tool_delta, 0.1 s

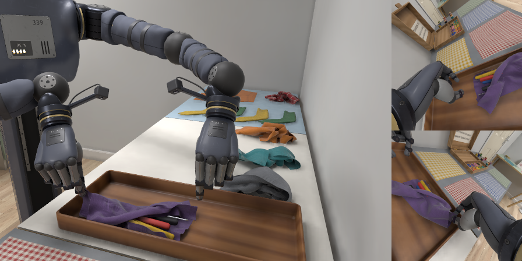R -224 324 513, 21 98 3, 23 -2 -97, 0, tips 15 41 123, 17 53 124, 7 45 63, -10 42 56, -22 42 51. L 21 293 483, -10 100 1, 10 0 99, 12, tips 15 -28 124, 15 -66 126, 7 -44 74, -10 -40 66, -22 -39 60. Base. Camera 401, 1 34 94, 100 -4 0

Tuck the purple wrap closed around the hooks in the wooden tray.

R503501493t501511496i502489495m500500500r500500500l500500500 L500500500500500500501t500500500i500500500m500500500r500500500l501500500 B500500500
